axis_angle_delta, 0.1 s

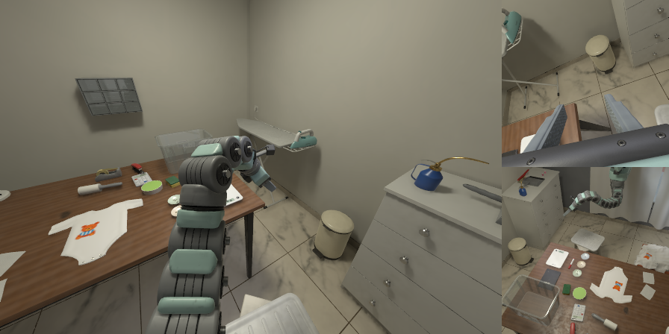R 716 -384 1071, 22 -63 -74, -96 0 -29, 63. Base. Head -32 29. Camera 296 -48 1432, 74 -46 -49, -53 -85 0

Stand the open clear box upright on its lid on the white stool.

position: 0.1 0.0 0.0
base: 4.7 0.7 0.0
